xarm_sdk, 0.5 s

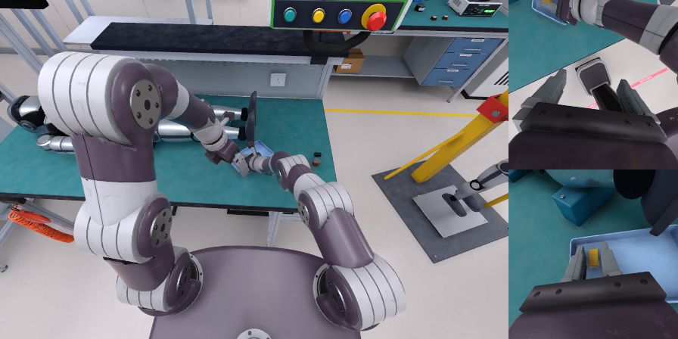R 633 106 32, 56 60 -58, 73 -68 1, 29. L 403 97 313, 6 -27 -96, -54 -82 19, 94. Camera 14 5 876, 55 3 -83, 6 -100 0
right.set_servo_cartesian([633.2, 106.3, 32.2, 179.4, -54.7, 47.7])
right.set_gripper_position(261)
left.set_servo_cartesian([402.5, 96.9, 312.6, 168.5, -11.3, -31.2])
left.set_gripper_position(850)

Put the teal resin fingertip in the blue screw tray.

right.set_servo_cartesian([596.1, 49.1, 80.1, 179.9, -54.3, 43.3])
right.set_gripper_position(614)
left.set_servo_cartesian([402.5, 97.0, 312.6, 168.6, -11.3, -31.2])
